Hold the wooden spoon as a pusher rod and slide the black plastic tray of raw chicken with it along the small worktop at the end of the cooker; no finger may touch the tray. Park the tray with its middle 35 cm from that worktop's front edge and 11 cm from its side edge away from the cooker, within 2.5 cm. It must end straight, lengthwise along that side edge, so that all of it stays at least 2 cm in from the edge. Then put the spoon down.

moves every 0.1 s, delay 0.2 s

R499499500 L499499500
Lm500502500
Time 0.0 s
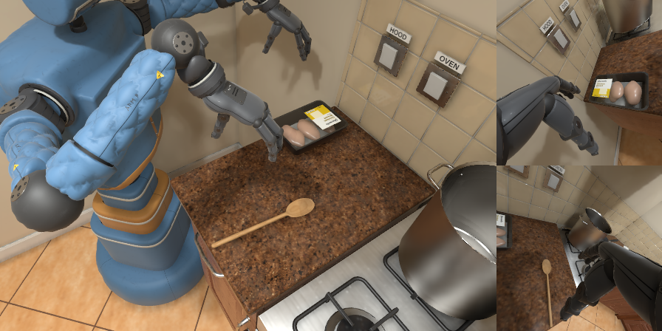C550 R499615364500600500597500478096t517487622i529606624m506607625r482607621e425602319 L528637477500600500402500522096t517513622i529394623m506393625r482393621e478625548

Lm500519499r501511502
Lm500544486r504542495
Li500501500m500554464r505562468
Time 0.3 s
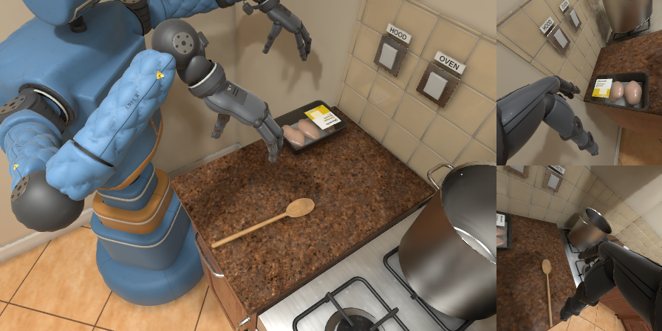C550 R499615364500600500597500478096t517487622i529606624m506607625r482607621e425602319 L528637477500600500402500522096t517513622i529394623m506395625r482394621e478625548

Lm500540458r503550450
Lm500517470r501522458
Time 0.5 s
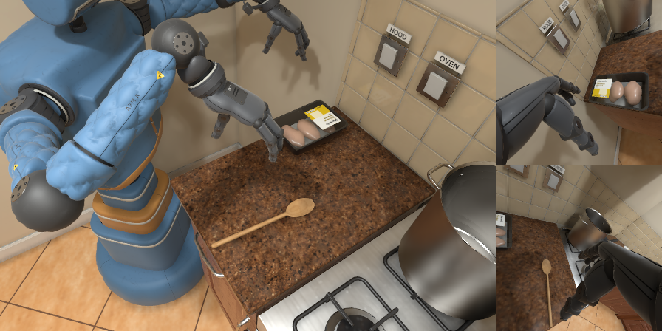C550 R499615364500600500597500478096t517487622i529606624m506607625r482607621e425602319 L528637477500600500402500522085t517513622i529394624m506429616r485425620e478625548

hold
Lm500501494r500501493
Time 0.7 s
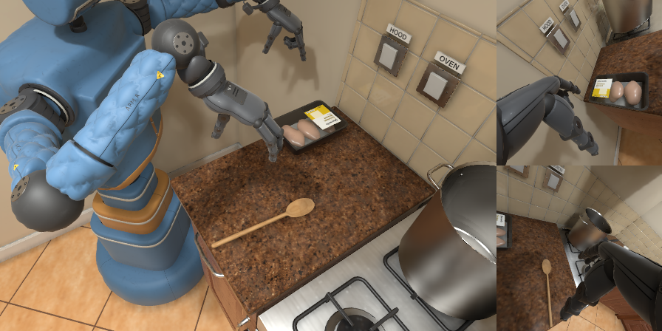C550 R499615364500600500597500478096t517487622i529606624m506607625r482607621e425602319 L528637477500600500402500522071t517513622i529395624m506454585r487460582e478625548

Li500501501m500500496r500499495
R494498496 L498500495t500494502i499511502
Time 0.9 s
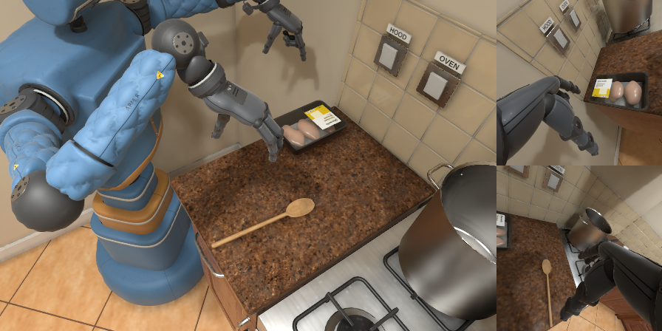C550 R499615364500600500597500478096t517487622i529606624m506607625r482607621e425602319 L528637477500600500402500522071t517513622i529395624m506456579r487461571e478625548

R489498490 L497503486500501499500t500489502i499516500
R482498482 L495507474500503499500t500488501i499513498
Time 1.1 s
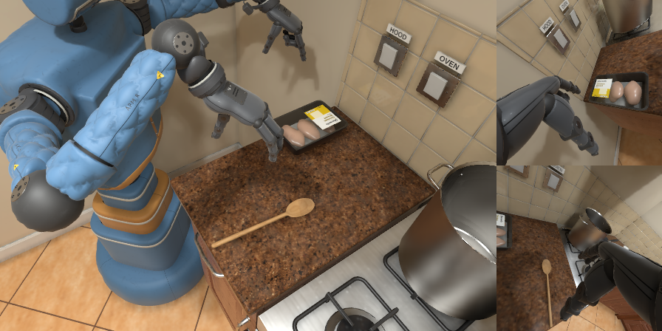C550 R499615364500600500597500478096t517487622i529606624m506607625r482607621e425602320 L528637477500600500402500522070t517513622i529396624m506456576r487460568e478625548

R477499475 L494510465499505499500t500489499i499510492
R474500471 L493512459499505499500t500490494i499511486
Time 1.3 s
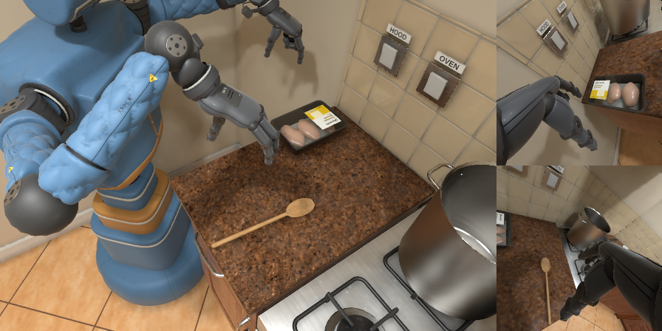C550 R496614361500600500597500478096t517487622i529606623m506607625r482607621e423602318 L527639473501600500403501523056t517505624i528409625m506456575r487460567e479625546

R473499470 L493513456499505499500t500488486i499511487
R473499471 L493515455499506498500t500489486i499510493
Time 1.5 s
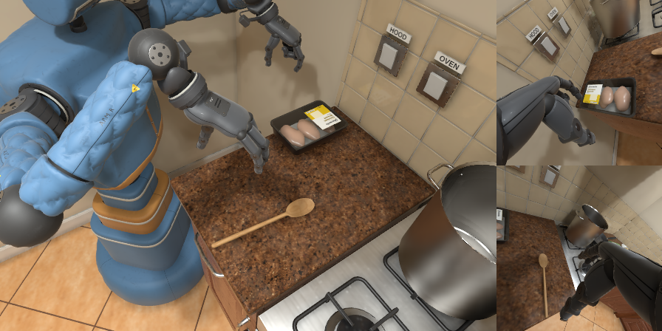C550 R491615355500600500597500478096t517487622i529606623m506607625r482607621e418604314 L526642465501600499404501527045t517498623i527416619m506456575r487460567e481626542

R474499473 L493515455499506498500t500490490i499510498e510506469
R478498478 L493514455499506499500t500490496i500505500e509505468
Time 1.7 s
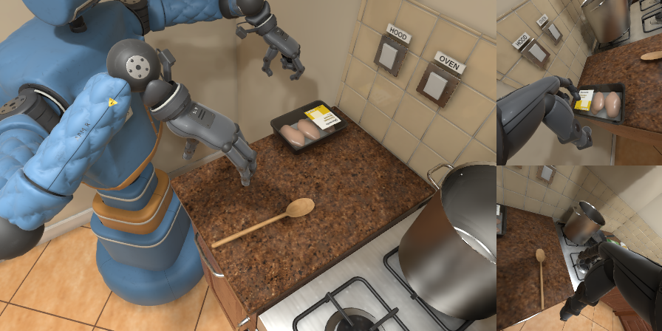C550 R485615348500600500597500478096t517487622i529606623m506607625r482607621e411606311 L525645454502600499405502531032t517489614i527424610m506456575r487460567e484628535

R484498484 L493513455498506499500t500490499i500505500e507507467
R490498491 L494515455498506499500t500496500e506508465
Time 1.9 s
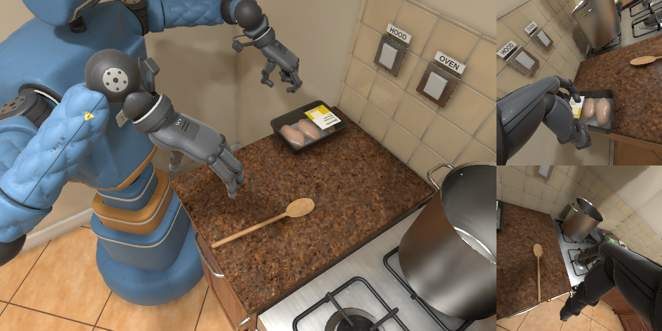C550 R480615342500600500597500478096t517487622i529606623m506607625r482607621e405608308 L523648444503600498407503535023t517483608i526430609m506456575r487460567e487630528

L494515455498506498500e504508466
L493514455498506498500t500499500
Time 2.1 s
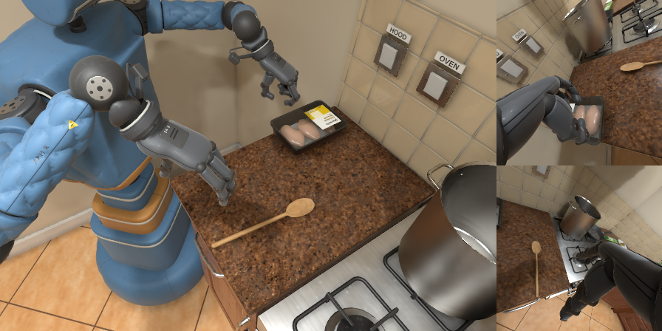C550 R477615339500600500597500478096t517487622i529606623m506607625r482607621e400609306 L522652434503600497408504540016t517477608i526432609m506456575r487460567e488631521

L493513456498506499500t500498500
L493515456499506499500t500500499i500502499
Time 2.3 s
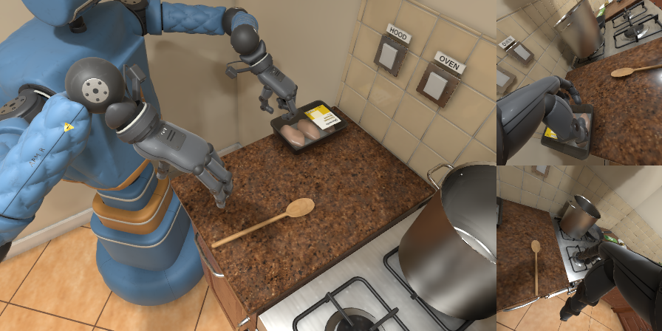C550 R476615339500600500597500478096t517487622i529606623m506607625r482607621e399610306 L521655423504600496410506544016t517477608i526433609m506456575r487460567e489632513

L493515455498506498500t500498498i499504498m500500498r500500498
L493514455498506498500t500499500i500499500m500500499r500500499
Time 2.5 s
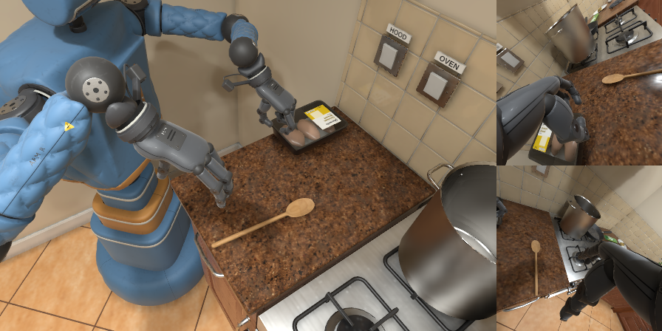C550 R476615339500600500597500478096t517487622i529606623m506607625r482607621e399609306 L520659413504600495412506548014t517475608i526433609m506456575r487460567e489634505

L493514456498506499500r500500501e494503464
L493513456498506499500i500498501m500500501r500500501
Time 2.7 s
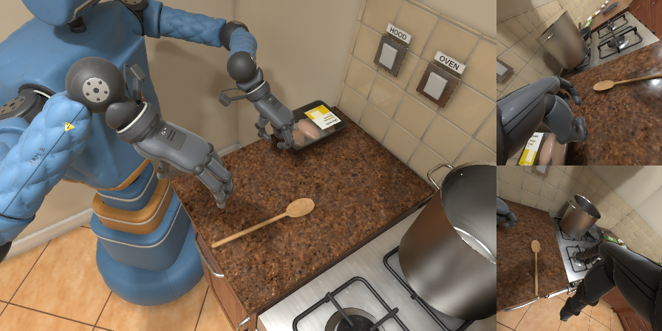C550 R476615339500600500597500478096t517487622i529606623m506607625r482607621e399609306 L518662403505600494415508552012t517475607i526436608m506456574r487460566e489636497

L494513456498506498500e490501463
L493514456498506498500e489492464
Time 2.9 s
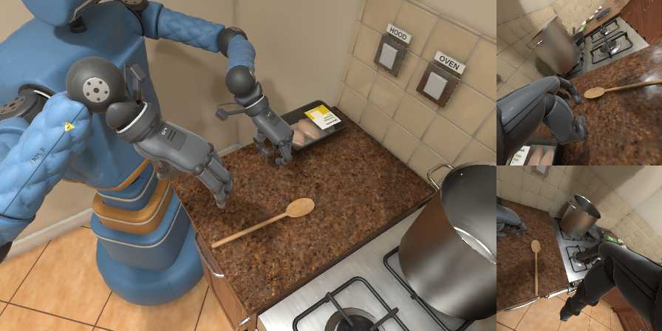C550 R476615339500600500597500478096t517487622i529606623m506607625r482607621e399609306 L517666392505600493417508556013t517474608i526433609m506456574r487460567e487636489

L493514457498506499500e489483465
L495513462498505499500e487484467
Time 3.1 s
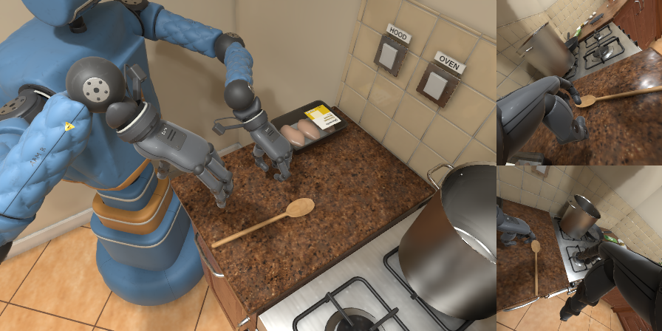C550 R476615339500600500597500478096t517487622i529606623m506607625r482607621e399609306 L515669382506599492420510560013t517474608i526433609m506456575r487460567e485637481

R499499501 L496513468498504499500e485494469
L497513474498504499500e485503474
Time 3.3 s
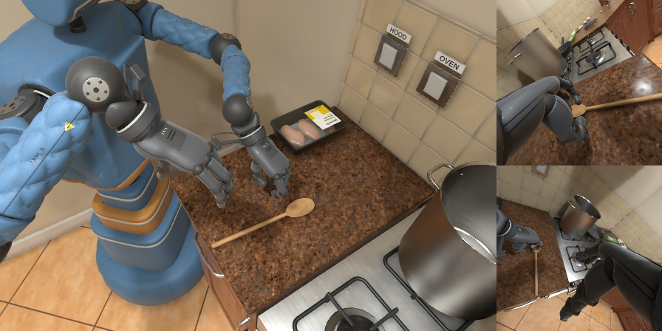C550 R476615339500600500597500478096t517487622i529606623m506607625r482607621e399609306 L514673372506599490423511563013t517474608i526434609m506456575r487460567e482633473

L497515481498503499500e487509480
L498516489e489511486
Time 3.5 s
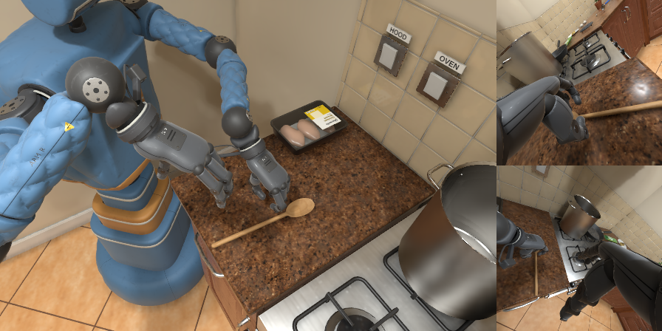C550 R476615339500600500597500478096t517487622i529606623m506607625r482607621e399609306 L513676365506599489425512565013t517474608i526434609m506456575r487460567e479631466

L498515495499501500500e492509491
L499510499
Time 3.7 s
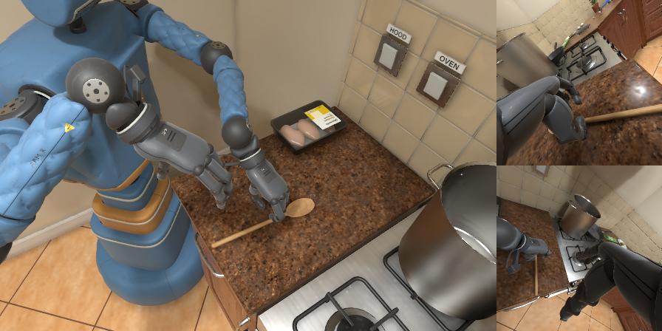C550 R476615338500600500597500478096t517487622i529606623m506607625r482607621e399609306 L513680361506599488427513567013t517474608i526434609m506456575r487460567e476633462

L499504501
hold
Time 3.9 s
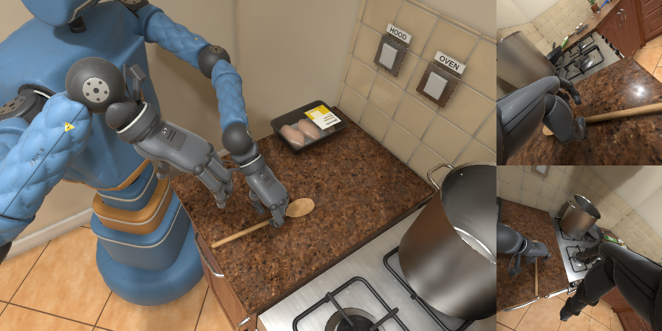C550 R476615339500600500597500478096t517487622i529606623m506607625r482607621e399609306 L513683360506599488427513567013t517474608i526434609m506456575r487460567e475635460

hold
hold
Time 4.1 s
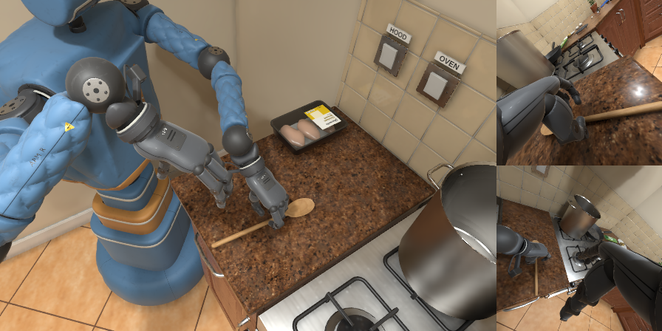C550 R476615339500600500597500478096t517487622i529606623m506607625r482607621e399609306 L513684360506599488427513567013t517474608i526434609m506456575r487460567e474635460

hold
R499498502 L499497503
R498497503 L498497504
L498497503
hold
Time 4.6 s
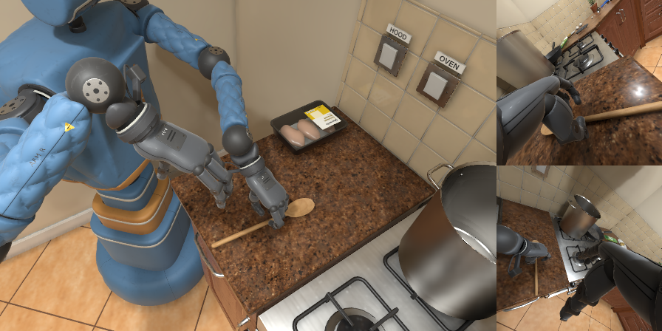C550 R476615339500600500597500478096t517487622i529606623m506607625r482607621e399609306 L513684360506599488427513567013t517474608i526434609m506456575r487460567e475635460

hold
hold
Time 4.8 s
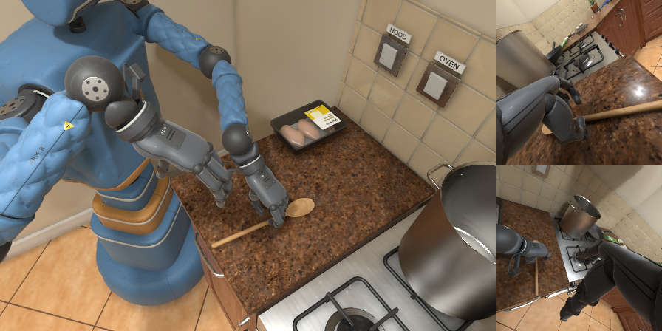C550 R476614339500600500597500478096t517487622i529606623m506607625r482607621e399609306 L513684361506599488427513567013t517474608i526434609m506456575r487460567e475635461

L499499501
R499498502 L499501501
L499503501
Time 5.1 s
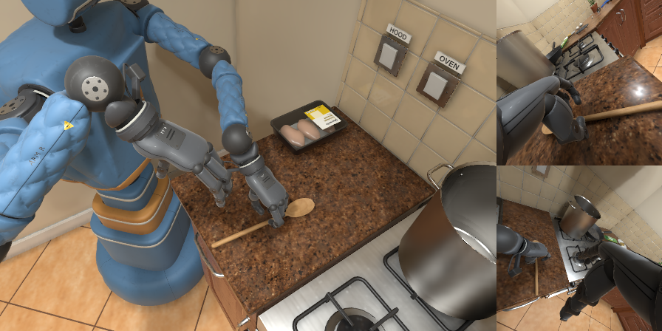C550 R476614339500600500597500478096t517487622i529606623m506607625r482607621e399609306 L513684361506599488427513567013t517474608i526434609m506456575r487460567e475635461

L499504502
L499505502
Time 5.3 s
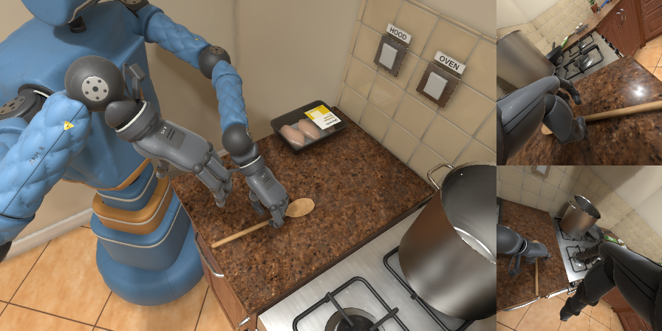C550 R476614339500600500597500478096t517487622i529606623m506607625r482607621e399609306 L513684361506599488427513567013t517474608i526434609m506456575r487460567e475636460

L499505502
L499504501
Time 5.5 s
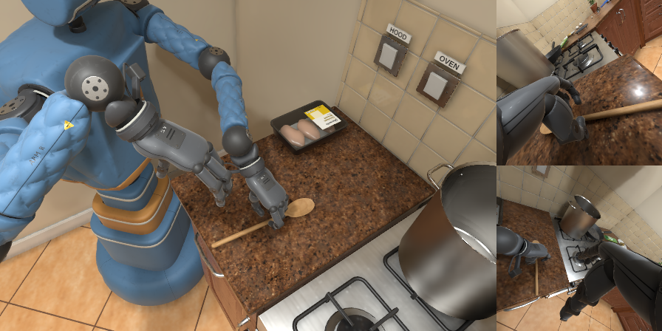C550 R476614339500600500597500478096t517487622i529606623m506607625r482607621e399609306 L513685361506599488427513567013t517474608i526434609m506456575r487460567e475636460

L499504501
L499504502
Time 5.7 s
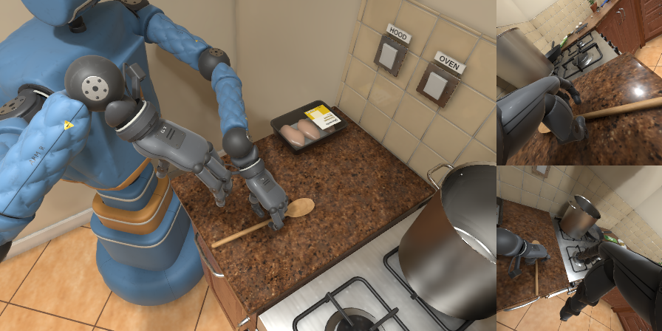C550 R476614339500600500597500478096t517487622i529606623m506607625r482607621e399609306 L513687361506599488427513567013t517474608i526434609m506456575r487460567e474637460

L499504502
L499504502
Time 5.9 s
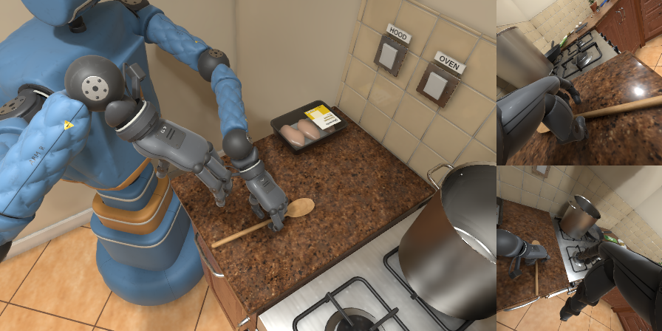C550 R476614339500600500597500478096t517487622i529606623m506607625r482607621e400609306 L513688360506599488427513567013t517474608i526434609m506456575r487460567e474638460

L499504501
L499504501
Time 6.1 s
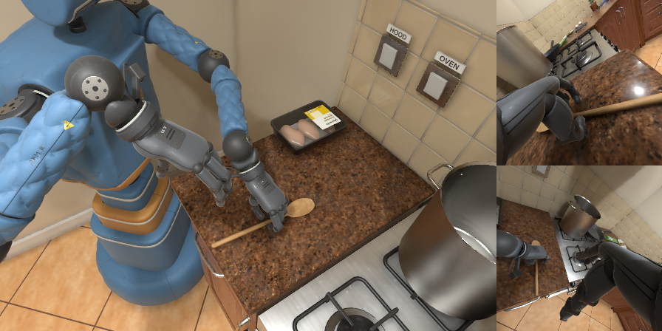C550 R476614339500600500597500478096t517487622i529606623m506607625r482607621e400609306 L513689361506599488427513567013t517474608i526434609m506456575r487460567e474638460

L499504502
L499504502
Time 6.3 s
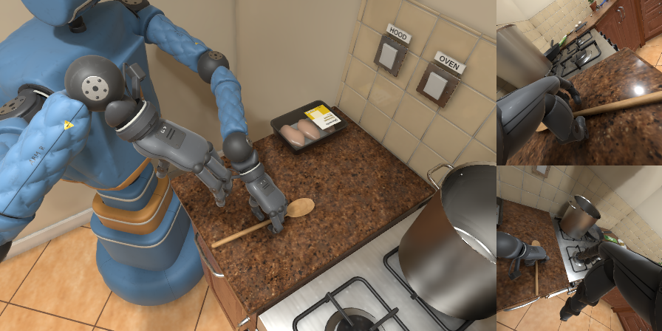C550 R476614339500600500597500478096t517487622i529606623m506607625r482607621e400609306 L513690360506599488427513567013t517474608i526434609m506456575r487460567e474639460

L499504502
L499498502
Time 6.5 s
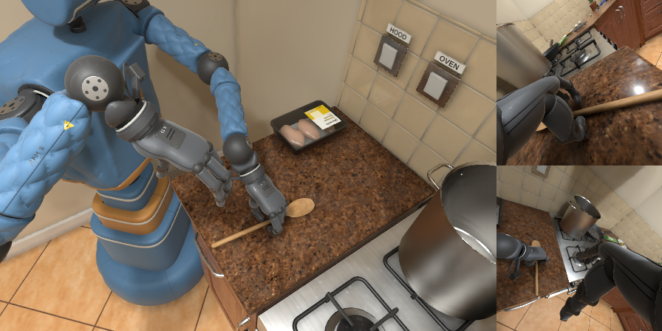C550 R476614339500600500597500478096t517487622i529606623m506607625r482607621e400609306 L513691360506599488427513567013t517474608i526434609m506456575r487460567e473640460

hold
hold
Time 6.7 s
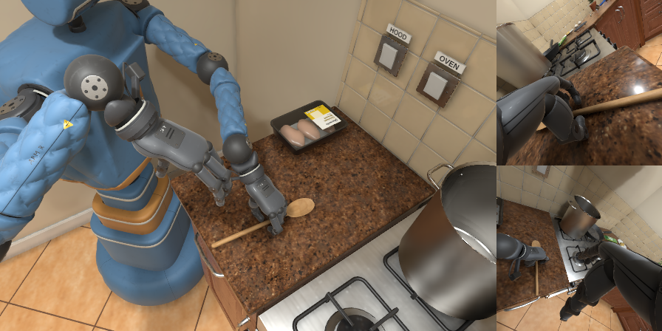C550 R476614339500600500597500478096t517487622i529606623m506607625r482607621e400609306 L513692361506599488427513567012t517473607i526434609m506456575r487460567e473640459

hold
hold
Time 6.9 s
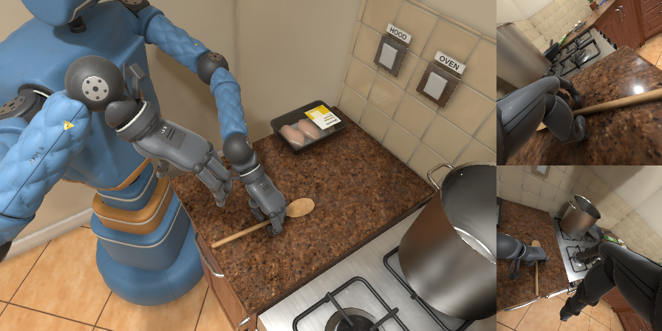C550 R476614339500600500597500478096t517487622i529606623m506607625r482607621e400609306 L513692360506599488427513567013t517474608i526434609m506456575r487460567e473640460

hold
Lt500496500i500504500
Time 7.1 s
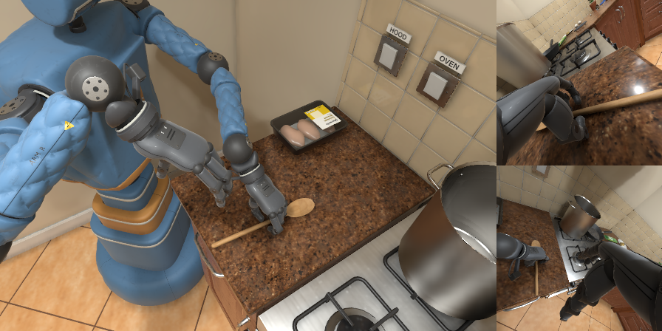C550 R476614339500600500597500478096t517487622i529606623m506607625r482607621e400609306 L513691360506599488427513567013t517474608i526434609m506456575r487460567e473640460

Lt500495500i500505500
Li500505500
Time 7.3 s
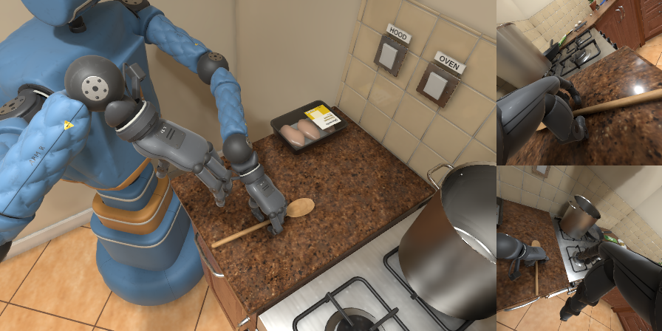C550 R476614339500600500597500478096t517487622i529606623m506607625r482607621e399609306 L513691361506599488427513567012t517474608i526434609m506456575r487460567e473640460

Li500505500
Li500505500
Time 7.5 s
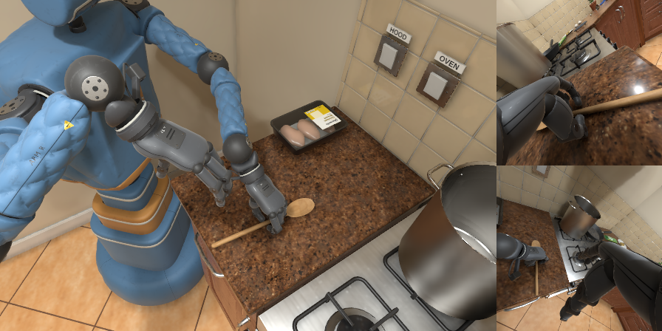C550 R476614339500600500597500478096t517487622i529606623m506607625r482607621e399609306 L513692361506599488427513567007t517470608i525438609m506456575r487460567e473640460

Lt500499500i500505500
Lt500497500i500505500
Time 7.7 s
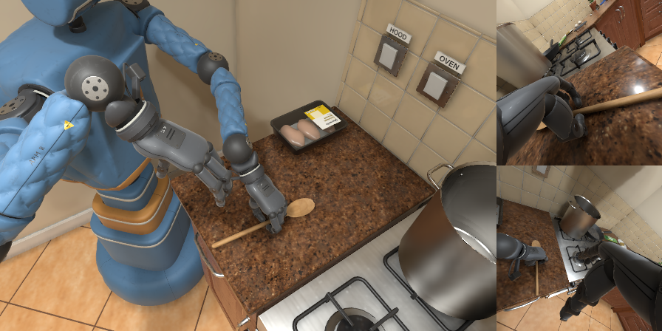C550 R476614339500600500597500478096t517487622i529606623m506607625r482607621e399609306 L513692361506599488427513567004t517469608i525440609m506456575r487460567e473640460

Lt500496500i500505500
Lt500500499i500501499
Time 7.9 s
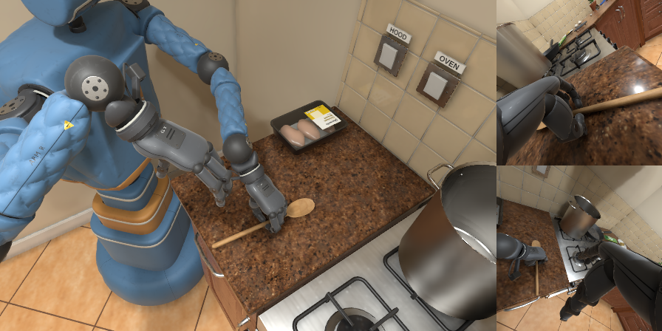C550 R476614339500600500597500478096t517487622i529606623m506607625r482607621e399609306 L513692361506599488427513567002t517468608i525443609m506456575r487460567e473640460

Lt501495497i500505496m500500498r500500498
Lt501490495i499509493m500500497r500500497
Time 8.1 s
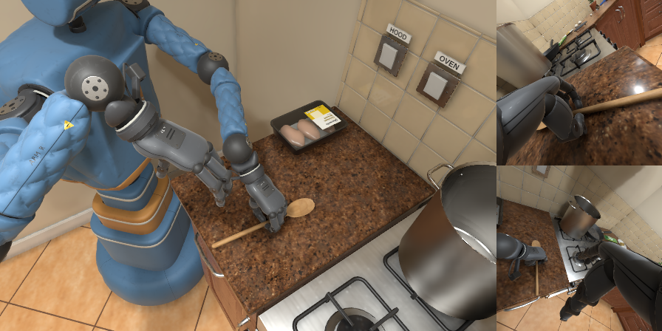C550 R476614339500600500597500478096t517487622i529606623m506607625r482607621e399609306 L513691361506599488427513567001t517468608i525445610m506456575r487460567e473640460

Lt502488495i499510494m500500497r500500497
Li499510494m500500497r500500497
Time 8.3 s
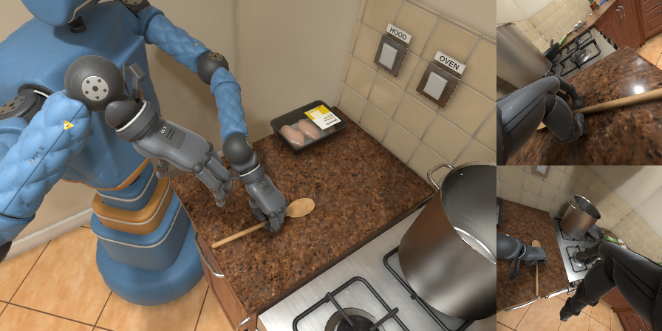C550 R476614339500600500597500478096t517487622i529606623m506607625r482607621e399609306 L513692361506599488427513567000t517467607i525445608m506456574r487460566e473640460

Li499512493m500500497r500500497
L499497501t502489496m500500497r500500497
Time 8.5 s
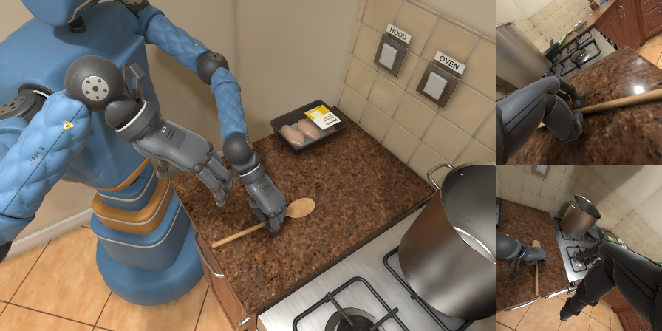C550 R476614339500600500597500478096t517487622i529606623m506607625r482607621e400609306 L513692361506599488427513567000t517466607i525445609m506456572r487460564e473640460

L499493501m500500497r500500497
L499488502
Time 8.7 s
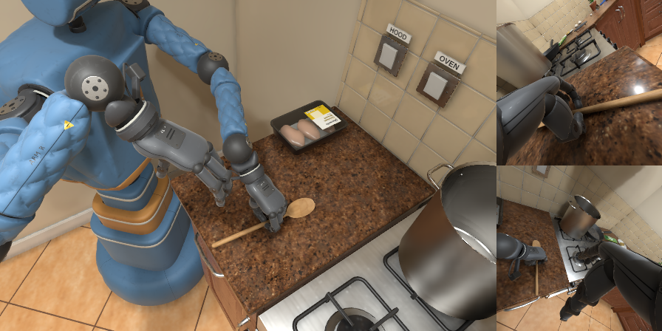C550 R476614339500600500597500478096t517487622i529606623m506607625r482607621e400609306 L513691361506599488427513567000t517466607i525446609m506456570r487460562e473640460

L499484502m500500497r500499497
L499480501
